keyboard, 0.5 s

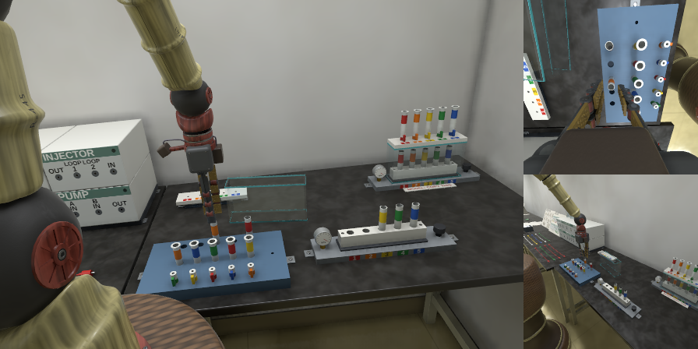R -159 429 730, 0 100 1, 6 1 -100, 30. Base. Camera 1352, -4 43 90, 100 9 0

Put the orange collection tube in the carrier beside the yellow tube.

> f28
